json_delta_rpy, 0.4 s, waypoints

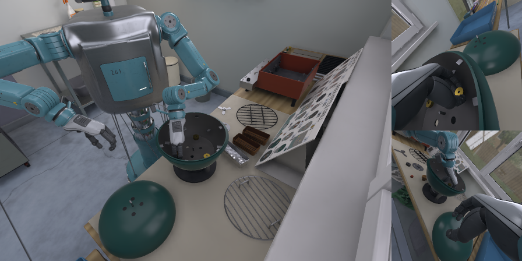R 479 -139 1003, 6 8 -99, 54 84 10, 33, tips 15 23 124, 23 71 125, 7 71 125. L 523 96 902, 0 -6 -100, -98 17 -1, 18, tips 16 -32 124, 24 -64 125, 6 -66 125. Base. Camera 1033 8 1492, -69 23 -68, 37 93 -5

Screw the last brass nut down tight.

{"right": {"position": {"x": -0.1, "y": 0.1, "z": 0.0}, "thumb": {"thumb_x": 0.1, "thumb_y": -0.1, "thumb_z": 0.0}, "index": {"index_x": -0.1, "index_y": 0.3, "index_z": 0.0}, "middle": {"middle_x": 0.0, "middle_y": 0.1, "middle_z": 0.0}}, "left": {"position": {"x": 0.1, "y": 3.3, "z": -0.4}, "rotation": {"roll": 1.3, "pitch": -2.4, "yaw": -50.5}, "grip": 0.02, "thumb": {"thumb_x": 0.0, "thumb_y": -14.6, "thumb_z": -5.3}, "index": {"index_x": -0.9, "index_y": 10.0, "index_z": -3.3}, "middle": {"middle_x": 0.0, "middle_y": 8.0, "middle_z": -3.0}}, "base": {"forward": -0.1, "left": 0.1, "turn_left": 0.0}}
